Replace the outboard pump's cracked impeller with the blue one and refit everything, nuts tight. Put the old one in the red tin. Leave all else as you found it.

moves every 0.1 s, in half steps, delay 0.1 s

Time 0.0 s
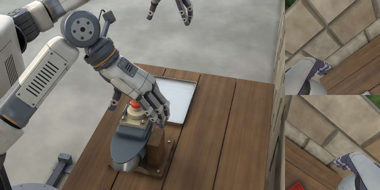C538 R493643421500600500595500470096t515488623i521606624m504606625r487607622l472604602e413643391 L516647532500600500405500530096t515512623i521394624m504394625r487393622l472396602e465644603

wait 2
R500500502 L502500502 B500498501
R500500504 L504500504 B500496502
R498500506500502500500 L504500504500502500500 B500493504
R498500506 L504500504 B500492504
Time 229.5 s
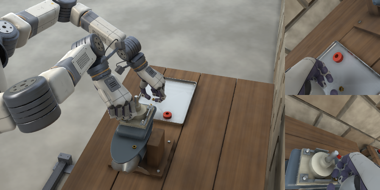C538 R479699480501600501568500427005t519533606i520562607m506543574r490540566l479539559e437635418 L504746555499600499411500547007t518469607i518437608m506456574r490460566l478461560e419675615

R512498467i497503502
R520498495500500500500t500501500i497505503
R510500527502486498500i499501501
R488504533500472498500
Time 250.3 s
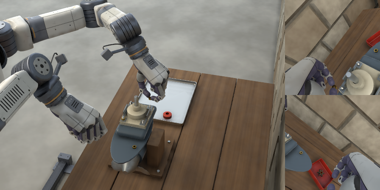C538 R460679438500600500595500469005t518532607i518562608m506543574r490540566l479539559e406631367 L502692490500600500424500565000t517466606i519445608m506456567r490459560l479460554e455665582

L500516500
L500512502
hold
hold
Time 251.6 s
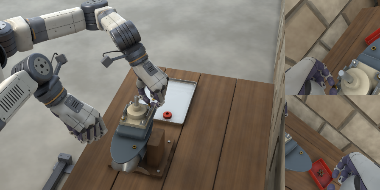C538 R460679438500600500595500469005t518532607i518562608m506543574r490540566l479539559e405631367 L502697490500600500424500565000t517466606i519445608m506456567r490459560l479460554e455668582

L500502500
L500504500
L500504500
hold
hold
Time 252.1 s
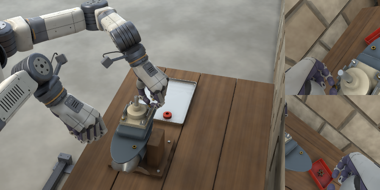C538 R460679438500600500595500469005t518532607i518562608m506543574r490540566l479539559e406631367 L502697490500600500424500565000t517466606i519445608m506456567r490459560l479460554e455668582

hold
Lt501499500i500501499
Lt500501500i500501500
Lt500502500i500498500
Lt500505500i500495500
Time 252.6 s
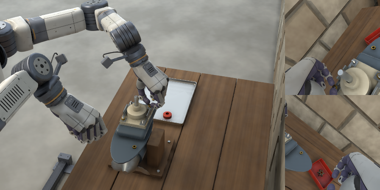C538 R460679438500600500595500469005t518532607i518562608m506543574r490540566l479539559e406631367 L502697490500600500424500565000t518466606i519445608m506456567r490459560l479460554e455668582

Lt500502500i500494500
Li499495500m500500503r500500502l500500502
Lt500498500m500500505r500499503
Lt500499500m500500505r500500504
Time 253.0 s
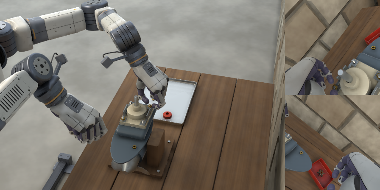C538 R460679438500600500595500469005t518532607i518562608m506543574r490540566l479539559e406631367 L502697490500600500424500565006t518468606i519439608m506456569r490459561l479460555e455668582

Lm500500504l500500502
Lr500500502
L500502500500498502500r500500502l500500502
L498504500500492500500
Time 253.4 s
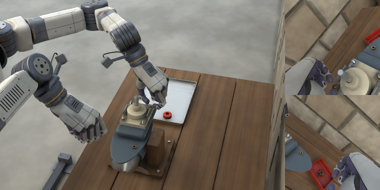C538 R460679438500600500595500469005t518532607i518562608m506543574r490540566l479539559e406631367 L502697490500600500424500565005t518468606i518438608m506456574r490459564l478460557e455668582

L498506500500488500500
L498506500500486500500r500501501l501501501
L499506490500490500500
L502502474500496500500
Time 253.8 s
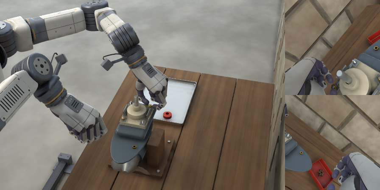C538 R460679438500600500595500469005t518532607i518562608m506543574r490540566l479539559e406631367 L501699490500600500418500558005t518468606i518438608m506456574r490460566l479461559e456668581

L511500483
L527500518
L519502541
L495504548t495497499
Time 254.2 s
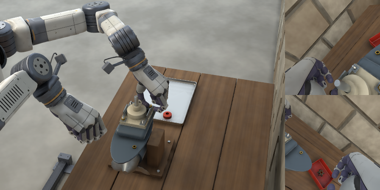C538 R460679437501600500595500469005t518532607i518562608m506543574r490540566l479539559e405631367 L503698489500600500418500557008t524470608i518438608m506456574r490460566l479461559e456669581

L474504526t494496498
L461502483t499499500e502490498
L479498455e516488473
R498500496500500500500 L506498449e523498458
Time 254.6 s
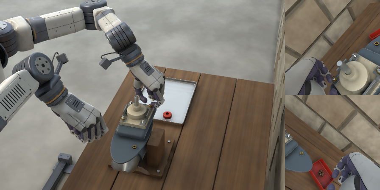C538 R461679438500600500595500469005t518532607i518562608m506543574r490540566l479539559e406631367 L499699492500600500417501556007t517467606i517434610m506456574r490460566l479461559e455668582

R498500496 L530500478i501505498e514500475
L539502517t502499499i500502499
L525500540500508500500i500501500
L501500548500522500500t497496498
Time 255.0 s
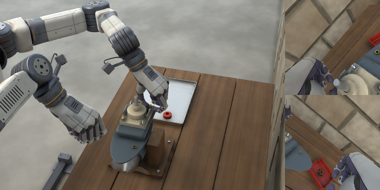C538 R460679437500600500595500469005t518532607i518562608m506543574r490540566l479539559e405631367 L503698489500600500419500558008t522471608i518439608m506456574r490460566l479461559e455668581

L478504524500532500500t497496498i500499500
L459500487500528500500t499499500
L469498460500518500500
L496500448i501504499
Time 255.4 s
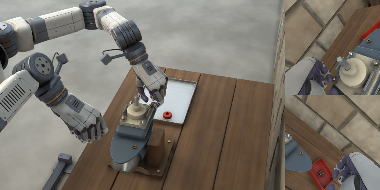C538 R461679438500600500595500469005t518532607i518562608m506543574r490540566l479539559e405631367 L499699492500600500430500572007t517467606i517433610m506456574r490460566l479461559e454669584

L526500470i501506498
R500500500 L540500505
L527500534500492500500
L500502550500474498500i500499500
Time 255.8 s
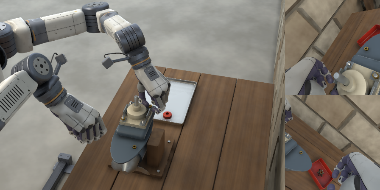C538 R460679437500600500595500469005t518532607i518562608m506543574r490540566l479539559e405631367 L503698488499600500432500574009t522471608i518439608m506456574r490460566l479461559e455670582

L474504528500468500500t496496498
L461502485500474500500t499499499e504490494
L477498458500482500500e518488471
L507500451
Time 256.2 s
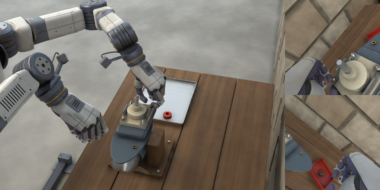C538 R461679438500600500595500469005t518532607i518562608m506543574r490540566l479539559e406631367 L499699491500600499419500558007t517467606i517433610m506456574r490460566l479461559e455668582

L533500480i501505498
L539498517t502500500
L527500540500508500500t501499500i500501500
L503502548500522498500t496497499
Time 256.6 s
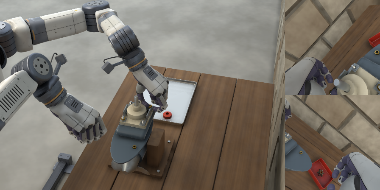C538 R460679437500600500595500469005t518532607i518562608m506543574r490540566l479539559e406631367 L502698488499600500418500558007t521470607i518439607m506456574r490460566l479461559e456668580

L478504526500532500500
L459502487500528500500i500499500
L471498460500518500500
L496500446
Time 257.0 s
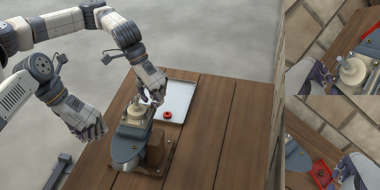C538 R461679438500600500595500469005t518532607i518562608m506543574r490540566l479539559e406631367 L500698493501600499430501572007t517467606i517434609m506456574r490460566l479461559e454669584

L524502468i501505499
L540498505i500502500
L527500536500492500500i500501500e489496519
L498502550500474498500e477490540
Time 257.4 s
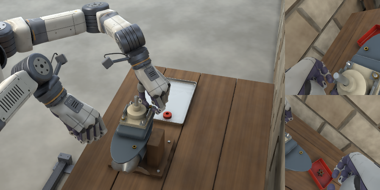C538 R460679437500600500595500469005t518532607i518562608m506543574r490540566l479539559e406631367 L503698488499600500432500574008t523471608i518439608m506456574r490460566l479461559e455669582

L474504528500468500500t495496498
L461502485500474500500t499499500
L479498457500482500500
L506500449t501501500
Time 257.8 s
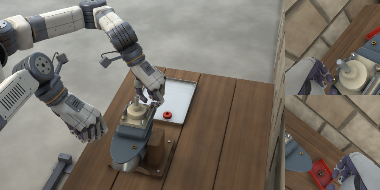C538 R461679438500600500595500469005t518532607i518562608m506543574r490540566l479539559e406630367 L499699492500600499418501558007t517467606i517433610m506456574r490460566l479461559e455668582

L530500478i501505498
L539498517
L525500540500508500500i499500500
L501502546502522498500t497496498i500499500
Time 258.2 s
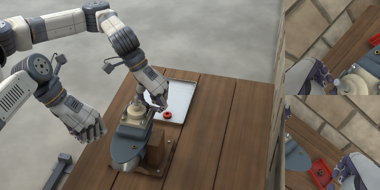C538 R460679437500600500595500469005t518532607i518562608m506543574r490540566l479539559e406630367 L503699488499600499418500557008t521471607i518439608m506456574r490460566l479461559e456668580

L476504524500532500500t497496498
L459500487500528500500t499499500
L471496462500518500500
L496500446500510502500e523494462
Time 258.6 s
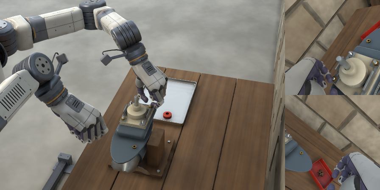C538 R461679438500600500595500469005t518532607i518562608m506543574r490540566l479539559e406630367 L500699493501600500430501572007t518467606i517433609m506456574r490460566l479461559e454669584

L524502468i501506498
L540498505i500502500
L528498534500492500500i500501500
L498502550500474498500
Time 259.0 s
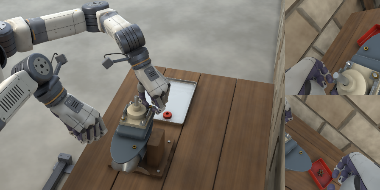C538 R460679437500600500595500469005t518532607i518562608m506543574r490540566l479539559e406631367 L503699488499600500432499574008t523471608i518439607m506456574r490460566l479461559e455669582

L472504528500468500500t495496498i500499500
L461502485500472500500t499499499
L479496457500482500500
L507500451
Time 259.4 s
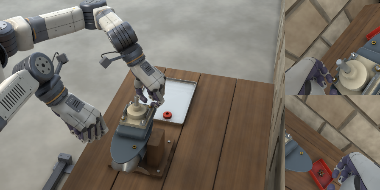C538 R461679438500600500595500469005t518532607i518562608m506543574r490540566l479539559e406631367 L499699493500600500419501559006t517467606i517435609m506456574r490460566l479461559e454668584

L522502476i501505499
L515500509t502500500
L504500524i500501500
L501500516t501499500i500499500
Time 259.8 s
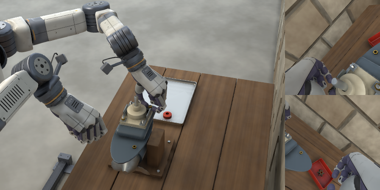C538 R460679438500600500595500469005t518532607i518562608m506543574r490540566l479539559e406631367 L501699489500600500418500557005t518468606i518440608m506456574r490460566l479461559e456669581

Lt500499500
hold
hold
hold
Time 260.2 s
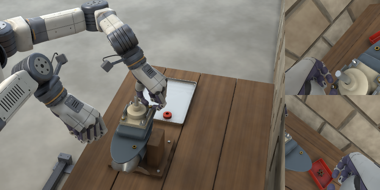C538 R460679438500600500595500469005t518532607i518562608m506543574r490540566l479539559e406631367 L501699490500600500418500557005t518467606i518438608m506456574r490460566l479461559e455669581

hold
L501500520500516500500
L500500532500530500500e478500536
L483500511500530500500e487498521
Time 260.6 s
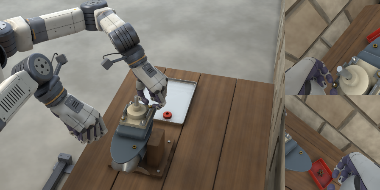C538 R461679438500600500595500469005t518532607i518562608m506543574r490540566l479539559e406630367 L501699493500600500425500566005t518467606i518438608m506456574r490460566l479461559e453669585

L468500476500524500500e502498498
L485502453i500501500
L504506444500508502500
L517504463i500501500
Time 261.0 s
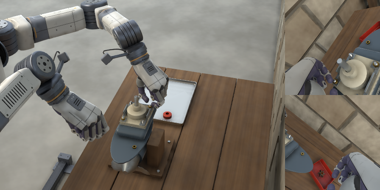C538 R461679439500600499595500470005t518532607i518562608m506543574r490540566l479539559e406630367 L501699488499600499432500574005t518467606i518438608m506456574r490460566l479461559e455669581

L533498516502498500500i500501500
L513500545500484500500t498498499
L488502551500470498500t494497498
L467502510500470500500
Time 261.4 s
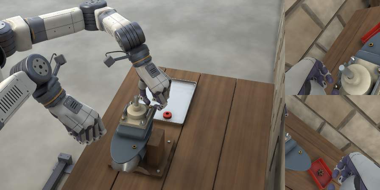C538 R461679438500600500595500469005t518532607i518562608m506543574r490540566l479539559e406630367 L502699494500600500425500566005t518468607i518439608m506456574r490460566l479461559e453669585

L464498467500476500500
L492498450500486500500t501500500
L517502457t501500500i501505498
L538500499
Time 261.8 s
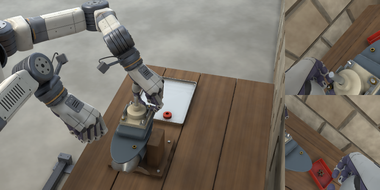C538 R460679437500600500595500469005t518532607i518562608m506543574r490540566l479539559e406630367 L501699487500600500417500556006t516468607i518438608m506456574r490460566l479461559e457668579

L534500532500504500500
L515502547500516500500
L491502539500528500500t496495498e475496544
L464502505500530500500e486496523
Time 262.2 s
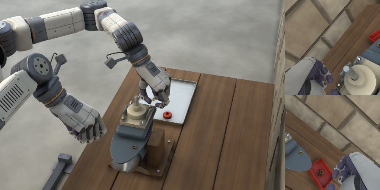C538 R460679438500600500595500469005t518532607i518562608m506543574r490540566l479539559e406630367 L503699493500600500423500563006t518468607i518439608m506456574r490460566l479461559e455669583

L458496471500524500500
L480498451t500501500i500500499
L500500438498510502500i501502498
L515496455
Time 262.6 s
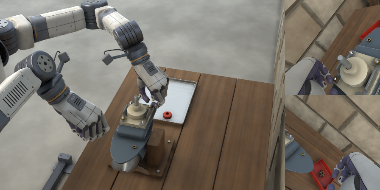C538 R461679440500600499595500470005t518532607i518562608m506543574r490540566l479539559e406630368 L503700493500600500430500572003t518468606i519443607m506456574r490460566l479461559e454669583

L515494483500504500500
L506498530502484498500t500498499
L481502539500470500500t500496497
L465504509500470500500t500498499
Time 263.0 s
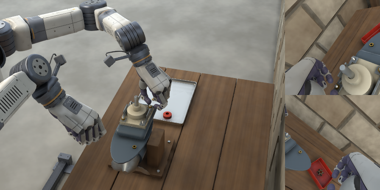C538 R461679437500600500595500469005t518532607i518562608m506543574r490540566l479539559e406630367 L502699493499600500425500566005t517468606i518439607m506456574r490460566l479461559e453669585

L466498468500476500500
L490500451
L512504447500500502500e523496460
L533502488i500503499e509492485
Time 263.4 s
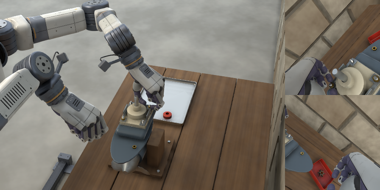C538 R461679438500600500595500469005t518532607i518562608m506543574r490540566l479539559e406630367 L500699487499600500418500557006t517468606i518438608m506456574r490460566l479461559e457668579

L536498531500504498500t501500500
L516500549500516498500
L491502547500528500500t495498499
L469504508498530502500t496498499
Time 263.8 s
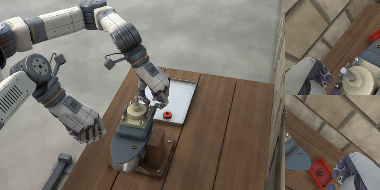C538 R460679438500600500595500469005t518532607i518562608m506543574r490540566l479539559e405631367 L502699494500600500425500566006t519468606i518439608m506456574r490460566l479461559e453668585

L462500471500524500500
L487498453
L504500444
L520498469
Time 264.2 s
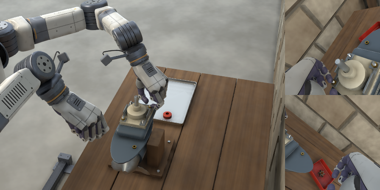C538 R461679439500600500595500469005t518532607i518562608m506543574r490540566l479539559e406631368 L500699488499600499432500573005t517468606i518438608m506456574r490460566l479461559e456669581

L535498518
L515500545500484498500
L488500551500468500500t495496498
L465502509500470502500
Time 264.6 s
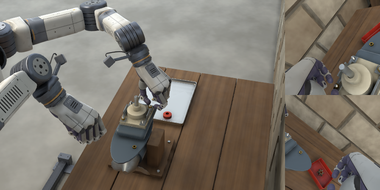C538 R461679438500600500595500469005t518532607i518562608m506543574r490540566l479539559e405631367 L502699494500600500424500565005t518468606i518439608m506456574r490460566l479461559e453669585

L466498466500478500500
L492498450500488500500e522490464
L514504447
L524502472t500501500
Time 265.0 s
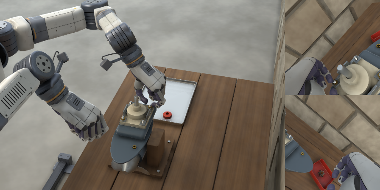C538 R461679439500600499595500470005t518532607i518562608m506543574r490540566l479539559e406631368 L501699488499600499417500556005t517467606i518439608m506456574r490460566l479461559e457667580

L532500524502504500500
L514500549500516498500t499497499
L493502549500528498500t495496498
L469504510498530500500t496497498
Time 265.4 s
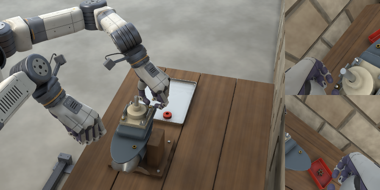C538 R460679438500600500595500469005t518532607i518562608m506543574r490540566l479539559e406631367 L502699494500600500425500566006t518468607i518439608m506456574r490460566l479461559e453668585

L460500471500524500500t499499499
L485498453502514500500
L506500441t500501501
L519500461
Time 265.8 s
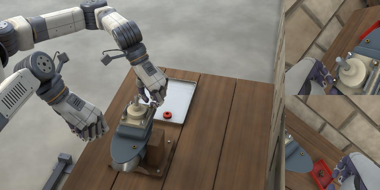C538 R461679440500600499595500470005t518532607i518562608m506543574r490540566l479539559e406631368 L502699492500600500431500572002t517467606i519443606m506456574r490460566l479461559e455669583

L521498490500502500500i499494502
L508502529500484500500t501498499i500498501e486494525
L483506539500470500500t500496497e480488533
L465502511500470500500t500498499
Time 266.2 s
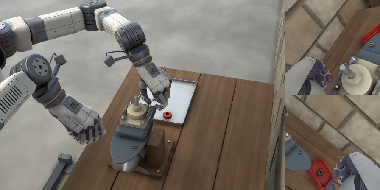C538 R461679437500600500595500469005t518532607i518562608m506543574r490540566l479539559e405631367 L502699493500600500425500566006t517468607i518438608m506456574r490460566l479461559e453668585

L464496471500476500500
L489500453502488500500i501506497
L517502461t500501500i502509496
L520500495t501500500i501508496
